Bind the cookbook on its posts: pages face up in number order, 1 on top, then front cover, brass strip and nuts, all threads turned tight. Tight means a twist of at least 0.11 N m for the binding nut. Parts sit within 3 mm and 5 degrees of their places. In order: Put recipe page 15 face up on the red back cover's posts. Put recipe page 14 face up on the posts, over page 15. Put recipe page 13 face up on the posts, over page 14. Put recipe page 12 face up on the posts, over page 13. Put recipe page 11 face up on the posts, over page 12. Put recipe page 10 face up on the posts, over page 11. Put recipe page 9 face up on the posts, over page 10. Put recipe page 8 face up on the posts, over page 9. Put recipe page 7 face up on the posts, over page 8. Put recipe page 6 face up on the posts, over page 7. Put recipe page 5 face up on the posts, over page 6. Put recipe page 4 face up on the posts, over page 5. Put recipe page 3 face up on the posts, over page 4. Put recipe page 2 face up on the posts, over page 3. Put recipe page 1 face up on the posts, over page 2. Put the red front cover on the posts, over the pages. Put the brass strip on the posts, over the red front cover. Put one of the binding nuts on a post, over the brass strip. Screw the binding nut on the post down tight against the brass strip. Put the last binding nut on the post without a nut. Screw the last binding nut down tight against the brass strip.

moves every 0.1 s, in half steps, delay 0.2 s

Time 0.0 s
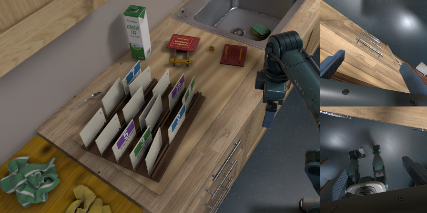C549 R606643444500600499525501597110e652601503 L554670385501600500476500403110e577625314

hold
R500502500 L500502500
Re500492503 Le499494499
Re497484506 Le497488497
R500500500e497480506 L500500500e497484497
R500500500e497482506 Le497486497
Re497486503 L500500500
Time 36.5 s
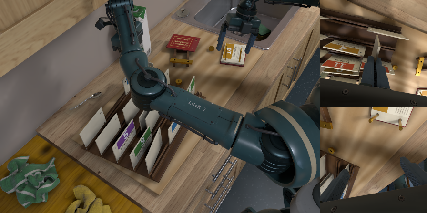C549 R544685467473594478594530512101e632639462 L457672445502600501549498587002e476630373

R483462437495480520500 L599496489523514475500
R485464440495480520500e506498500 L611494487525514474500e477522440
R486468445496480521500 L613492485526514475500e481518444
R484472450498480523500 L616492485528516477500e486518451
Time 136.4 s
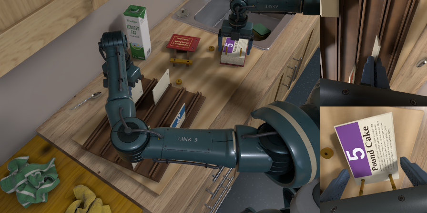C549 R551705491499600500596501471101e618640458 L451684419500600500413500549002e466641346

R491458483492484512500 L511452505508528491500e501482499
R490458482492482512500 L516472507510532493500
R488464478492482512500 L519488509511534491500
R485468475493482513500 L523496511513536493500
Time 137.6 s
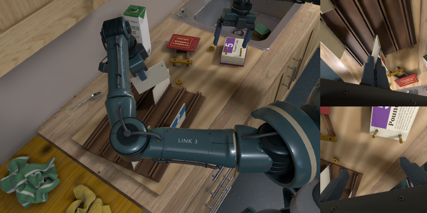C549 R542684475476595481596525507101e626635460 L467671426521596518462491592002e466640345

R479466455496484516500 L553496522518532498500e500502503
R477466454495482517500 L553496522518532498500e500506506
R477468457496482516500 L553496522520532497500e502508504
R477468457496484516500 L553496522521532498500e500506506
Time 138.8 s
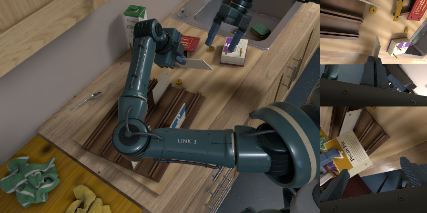C549 R528665448454580462572559537101e626636460 L500668440543582537530448580002e467645348

R474514470501488517500 L517496508527526503500
R477514475499490516500 L514496508526526502500
R483510484500492511500 L511498505521520504500
R490508490500496506500 L507500504516514504500
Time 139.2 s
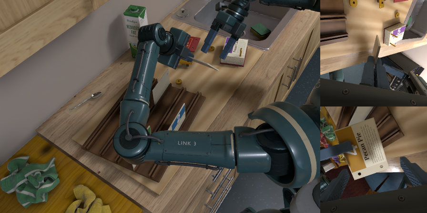C549 R522666441448574456559568544101e624641460 L505668442550575543547435560002e467648348

L501498501510508501500
hold
hold
hold
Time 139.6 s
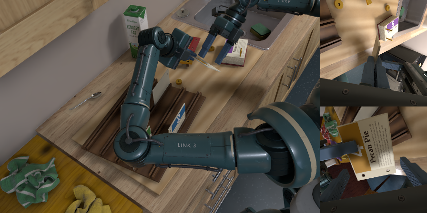C549 R520668438446571454554571546101e623644459 L507667443554570546554429545002e467650347

R493506496
R487514490
R484516488501500501500
R487514490501500501483
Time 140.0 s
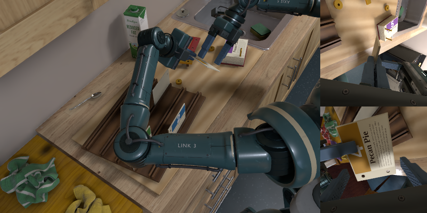C549 R519669437446571454554571546101e623644459 L507667443554570546554429545002e467650347

R493508493
R497504497
hold
hold
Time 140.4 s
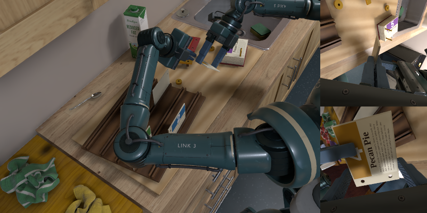C549 R516671435446571455553571546090e620645458 L507667443554570546554429545002e467650347

R500500500500500500493
R500500500500500500504
hold
hold
L500500500500500500511
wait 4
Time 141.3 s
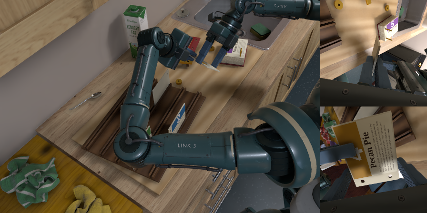C549 R516671435446571455553571546089e620645458 L507667443554571546554429545013e467650347

hold
L494492495500500500511
R500500500501500499500 L487482488e498488490
R503502506500504494500 L474466478e497482480
R506504511501510487500 L465456470e496480477
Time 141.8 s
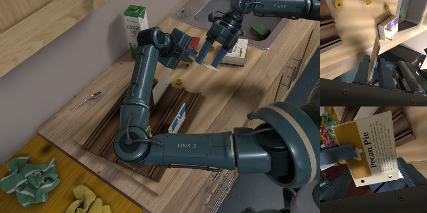C549 R516671435446571455553571546089e620645458 L506667442554571546554429545022e467650346

R513508521501516479500 L464460466496498502500
R521510531501520473500 L465470464490496505500
R527514544499522472500 L465494459483492509500
R533516553502524472500 L465518450476488513500
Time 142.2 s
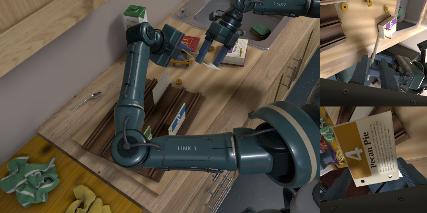C549 R518673439451577460566563541089e620641458 L499658435553572545554431547024e466645341

R539520564503526473500e509470503 L458536436472484515500
R545522572503526473500e511474502 L452544425471484516500
R549522579503526473500e511486502 L448548421472484518500
R549522582505526474500 L448550421474484516500
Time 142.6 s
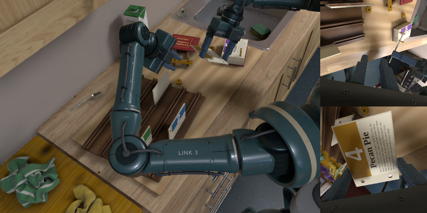C549 R525676449460586468582549529089e621637459 L491661425543582537555443562024e466644335

R552524585506526476500 L448550418474482519500
R552524585508526477500 L448550418474482519500
R549522582508528477500 L449552419477482519500
R546520576509528479500 L448554421478482520500
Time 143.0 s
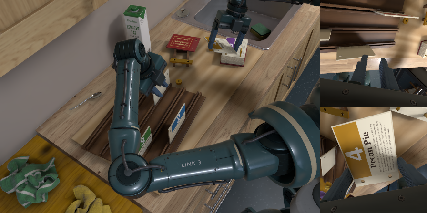C549 R536681468472593477594531513089e623634459 L480672407527593524552465578024e467643323

R540522565511528477500 L453552428477482522500
R534524557512528478500 L461544439478482520500
R527528547514528480500 L473530458484486517500
R524530536512528481500 L484516476489484512500
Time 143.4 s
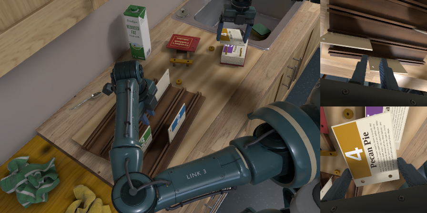C549 R547687486487599490599512491089e622633458 L468684388508599507542490590024e470642310

R516520524511524486500 L491506489493458504500
R510508515508516491500 L497500497496428502500
R504500507504508496500 L500498500500408500500
L500500500500396500500
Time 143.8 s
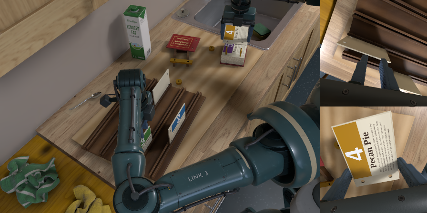C549 R552692493497600499596502474089e619634458 L465688383500600500526500597024e471642309

L500500500500394500500
L501500501500394500500
L501500501501402499500
R500500500 L500500500501416499500
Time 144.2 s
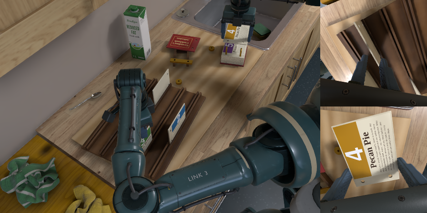C549 R552692494499600501595501470089e619633457 L465687383500600500445500583024e471642309

L499500499500450500500
L500500500500482500500
hold
hold
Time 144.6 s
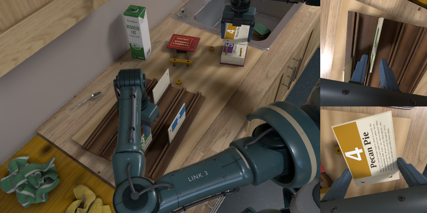C549 R552692494499600501596501471089e619633457 L465687383500600500412500547024e471642309

R498508496 L500514500500502500494
R495514490 L499528501
R495516487499500499500 L499536501
R497514489497500500500 L500538500
